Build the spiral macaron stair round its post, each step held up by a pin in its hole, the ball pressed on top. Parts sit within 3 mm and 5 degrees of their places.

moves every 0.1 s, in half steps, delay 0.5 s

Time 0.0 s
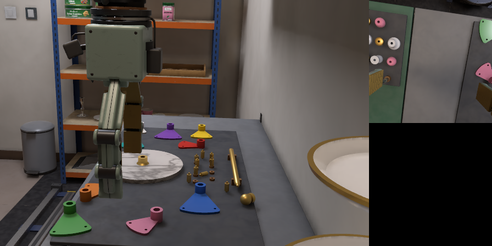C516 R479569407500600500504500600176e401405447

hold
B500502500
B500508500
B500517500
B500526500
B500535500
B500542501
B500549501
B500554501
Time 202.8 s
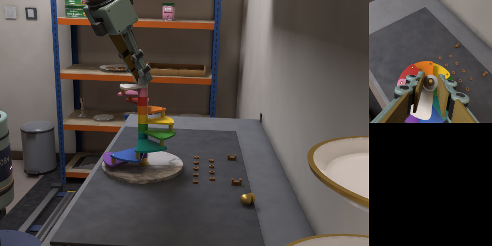C516 R470552553537586534568500427028e358411577

R474472474
R468462464
R480468460500500498500
R514480450502500498500
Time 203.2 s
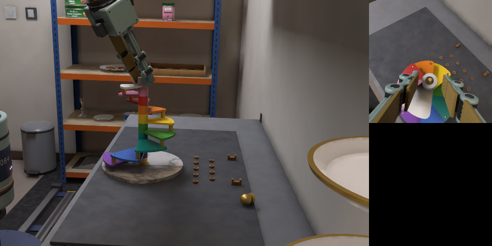C516 R470553553537586535568500427050e359411577

R550496442504498496500
R580520435506498496500
R588534437508500494500
R590548439506500492500
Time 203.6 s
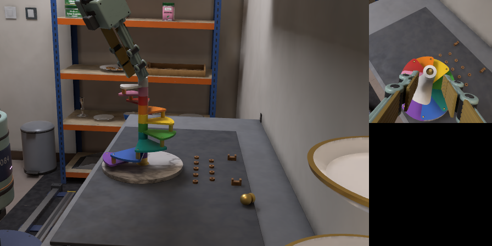C516 R465547548537586534568500426050e354410577

R586560441506500490500
R582564443506502488500
R582566443506502488500
R584566445506502490500
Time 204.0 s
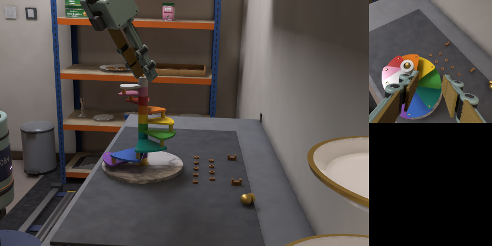C516 R475547536539584537569501427050e361414569

R584568445504502490500
R582568445504504488500
R580568445506504488500
R578572445506502488500
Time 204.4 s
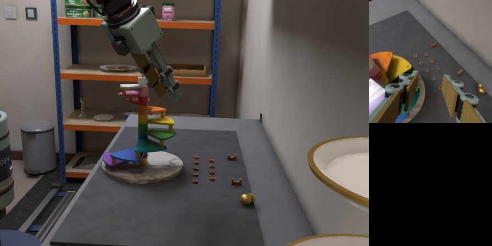C516 R493559523542580542569502428050e378426553

R580576447506502490500
R576578449504502490500
R574580451504504488503
R570584454506504488500
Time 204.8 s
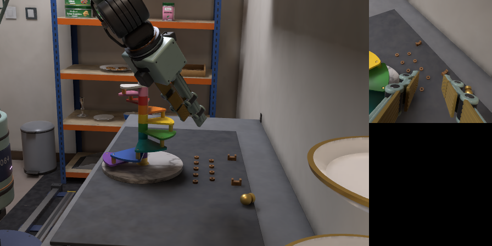C516 R509572512545576546570501428050e393442539

R568582456506504488500
R558572464504504490500
R544558472502504490500
R528538482502504492500
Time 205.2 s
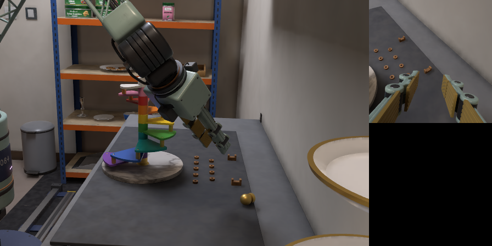C516 R525588501548572550571502429050e406462526

R518526490
hold
R504504500
hold
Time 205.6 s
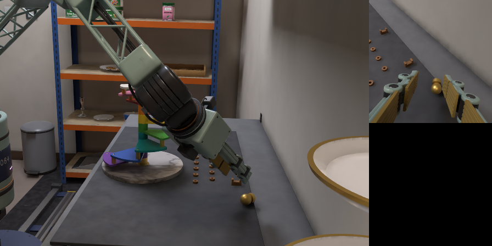C516 R537603493551568553571502429053e416484516

hold
R506520506
R512538512
R516548514
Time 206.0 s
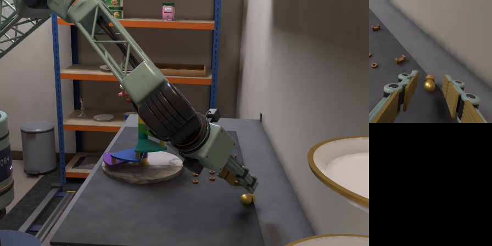C516 R540607491554566553570500428053e418491513

R512538512
R510532510
R510530510
R506520506
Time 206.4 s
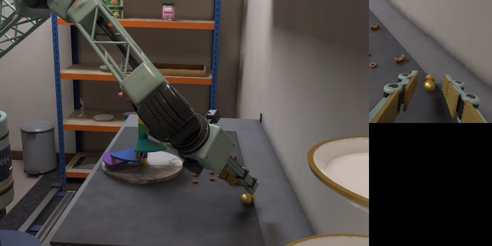C516 R541609491554566552570500428053e419491513

hold
hold
R500498500500500500460
R500500500500500500460
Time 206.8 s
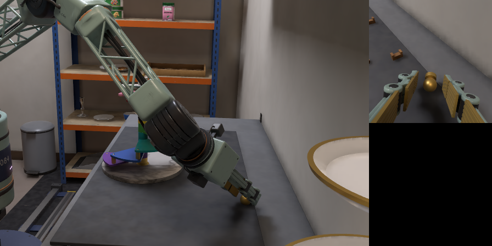C516 R543618494554566553570500428053e422497513

R500500500500500500460
R500500500500500500460
R500500500500500500469
hold
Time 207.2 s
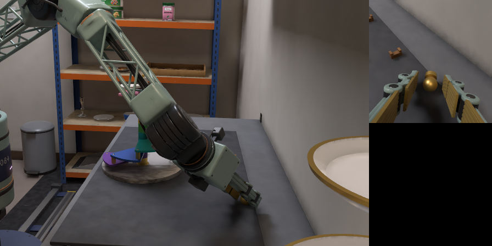C516 R544619494554566552569500428053e423498513

hold
hold
hold
hold
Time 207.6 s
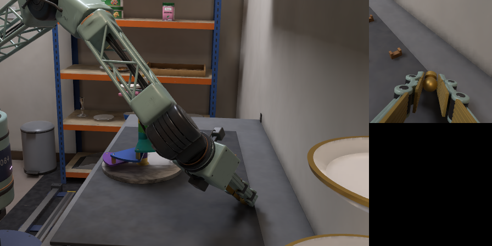C516 R544619494554566552569500428028e423498513

R500478500
R498454502
R492436506496494504500
R484436512492488508500
R470428526484474514500
R456418538476462520500
R448414546470456524500
R442416546466454524500
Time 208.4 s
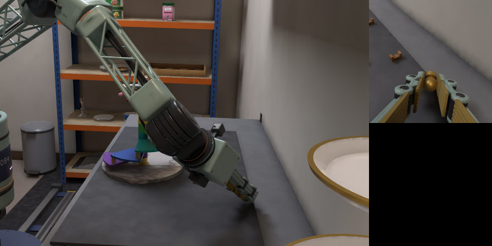C516 R544615494555565552569500428027e422495514

R438418550466454522500
R436422552464454520500
R432426554462454516500
R432428556462454514500
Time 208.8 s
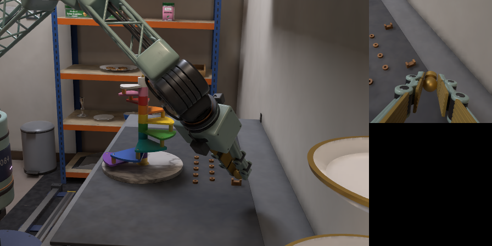C516 R538600499541575552580498440027e420484521

R430430558462454510500
R430432558462454508500
R430432556460456504500
R434434556462456502500
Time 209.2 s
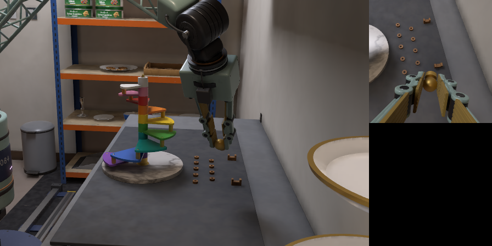C516 R526583509516590541594498467027e419468536

R436438554464458498500
R438440552466460496500
R438440552468462494500
R440440552470462492500
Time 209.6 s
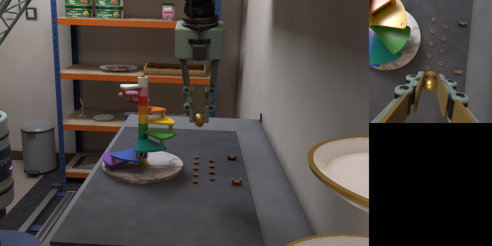C516 R511569521503598518600498499027e410447557

R440442550472464490500
R438448550474464486500
R438454552474464484500
R434460554476464482500
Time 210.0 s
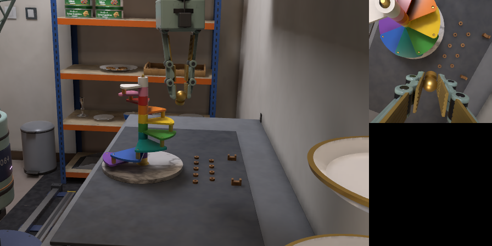C516 R498556532504600492596498529027e393427577

R432468558478464482500
R438480550482468484500
R450492542486474486500
R468506526494482494500
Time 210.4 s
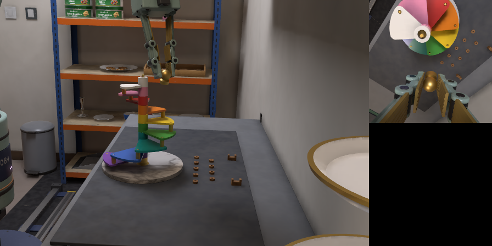C516 R486545542518595473584499554027e369412593

R486514514498492498500
R498516502502498502500
hold
hold
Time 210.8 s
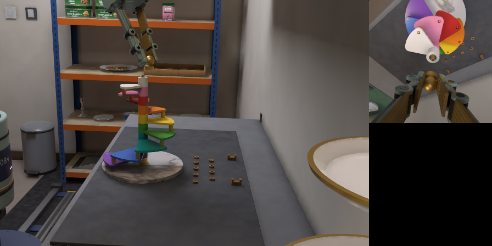C516 R472538554539585464568500574027e342403603

hold
hold
hold
hold
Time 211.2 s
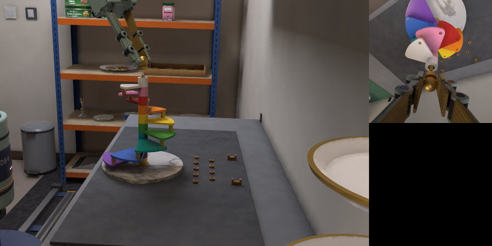C516 R468540557545582464561500579027e335402605

R500500498
hold
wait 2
R502508500
R502518500
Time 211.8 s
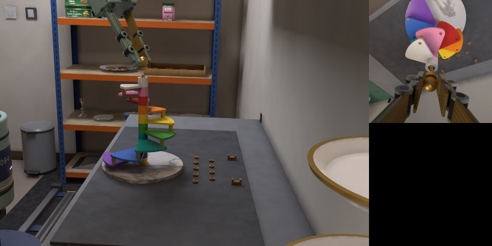C516 R468540557545582465561500579027e336402605

R502520500
R500516500
R500512500
R500512500
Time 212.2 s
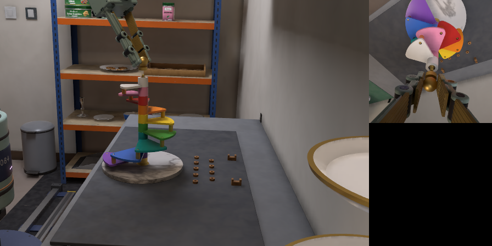C516 R468540557545582465561500579027e336402605

R498508500
hold
hold
hold
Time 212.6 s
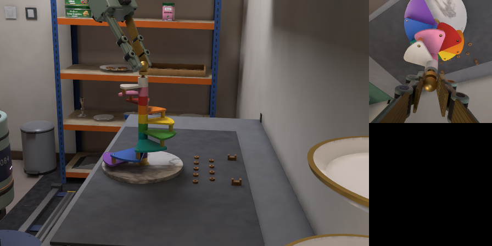C516 R469544557545582465561500579027e338402604

R502504500
R502510498
R502512496
R502516498
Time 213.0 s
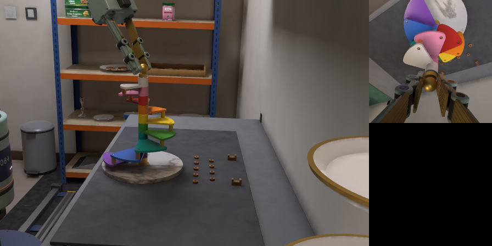C516 R468545557545582465561500579027e339403604

hold
R500514500
R500506498
R498498500
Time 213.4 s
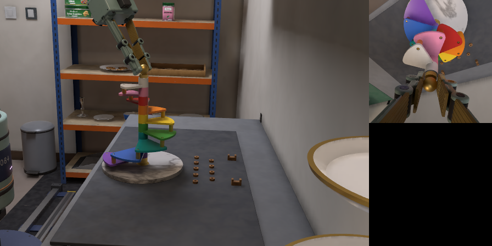C516 R469546557546582465561500579027e340403604

R498488500
R498480500
R500478500
R500484500
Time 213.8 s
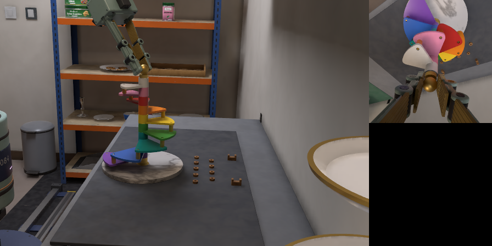C516 R469546557546581464561500579027e340403604

hold
R498494502
hold
hold
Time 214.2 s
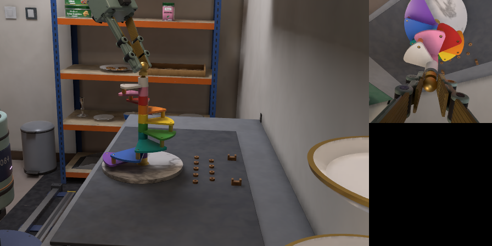C516 R469543557545582465561500579027e339403604

hold
hold
R500506500
R500514500
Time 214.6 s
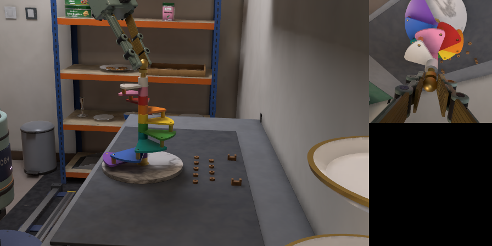C516 R468542557545582465561500579027e337402604

R500518500
R500516500
R500512500
R500508500
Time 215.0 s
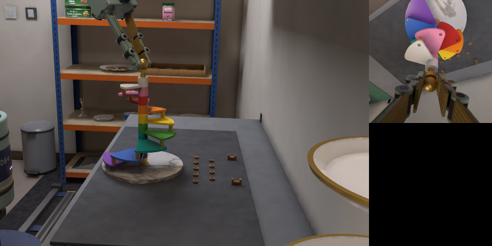C516 R468542557545582465561500579027e337402604

hold
R500502500
hold
hold
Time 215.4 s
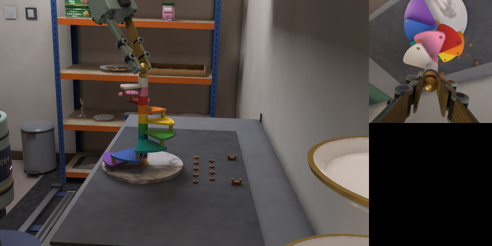C516 R468545557545582465561500579027e339403604

R500502500500500500524
hold
hold
hold
hold
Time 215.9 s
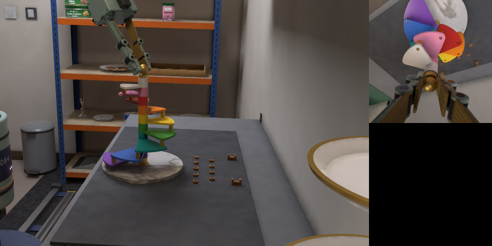C516 R468546557545582465561500579027e340403604

hold
hold
hold
R490482508
R480464514
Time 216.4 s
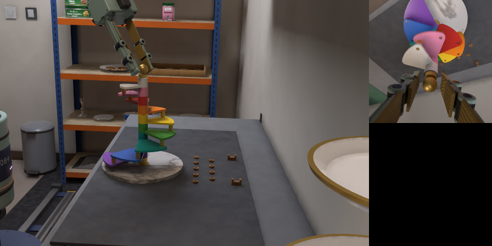C516 R469546557545582465561500579051e340403604

R476456512500492506500
R484466504502484512500
R492476500502478514500
R496484496502476512500
R504494492502474514500
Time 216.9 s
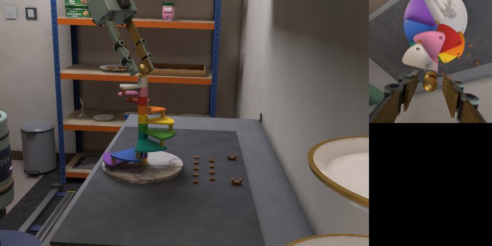C516 R468545557545582465561500579052e339403604

R504498488504472514500
R504496490504472514500
R504496488504470512500
R506496490502466512500
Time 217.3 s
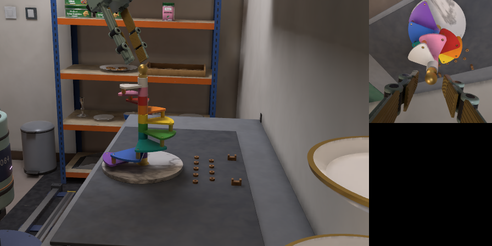C516 R464537559544585470553503584052e331401605

R506494486502464512500
R506492488504462510500
R506494486506458510500
R504494484508454510500
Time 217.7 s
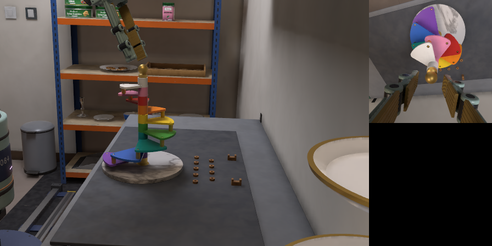C516 R465536557540589480536505593052e333402603

R506494482508450508500
R506496482510446508500
R508498484510442504500
R508504482512438502500
